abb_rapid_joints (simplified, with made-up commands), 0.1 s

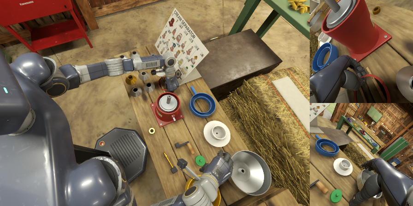R joints 97 41 -59 118 55 -79 -7, 423 -401 215, 25 0 -97, 97 0 25, 96, tips 15 -12 123, 21 106 124, 4 106 125, -13 107 122, -28 104 102. L joints 5 61 -54 34 69 -82 -86, 578 62 16, 6 22 -97, 26 94 23, 2, tips 15 -38 124, 23 -54 125, 7 -55 125, -9 -40 62, -21 -39 56. Torso joints 536. Base. Camera 229 -263 864, 23 32 -92, 80 -60 -1
T_ROB_R: MoveAbsJ [97.1,40.6,-59.5,118.5,55.0,-79.3,-7.3], v10, fine, tool0;
T_ROB_R: g_MoveTo 96.0;
T_ROB_R: Set_thumb [15.0,-12.0,123.1];
T_ROB_R: Set_index [21.1,105.6,124.2];
T_ROB_R: Set_middle [4.0,106.3,125.3];
T_ROB_R: Set_ring [-12.5,106.7,121.6];
T_ROB_R: Set_little [-28.1,104.4,102.2];
T_ROB_L: MoveAbsJ [4.8,61.4,-54.0,34.2,69.5,-81.5,-85.8], v10, fine, tool0;
T_ROB_L: g_MoveTo 1.9;
T_ROB_L: Set_thumb [15.1,-37.6,124.2];
T_ROB_L: Set_index [23.4,-54.3,125.0];
T_ROB_L: Set_middle [6.7,-54.8,125.3];
T_ROB_L: Set_ring [-9.4,-39.8,61.6];
T_ROB_L: Set_little [-21.1,-39.0,55.8];
Set_torso [536.0];
Set_base [0.0,0.0,0.0];

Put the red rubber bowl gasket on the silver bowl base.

T_ROB_L: MoveAbsJ [5.1,61.5,-54.0,35.0,69.4,-82.0,-85.3], v40, fine, tool0;
T_ROB_L: g_MoveTo 0.0;
T_ROB_L: Set_thumb [15.3,-43.0,122.9];
T_ROB_L: Set_index [22.8,-51.0,124.1];
T_ROB_L: Set_middle [6.4,-51.6,123.9];
T_ROB_L: Set_ring [-9.9,-40.4,60.0];
T_ROB_L: Set_little [-21.0,-40.0,54.2];
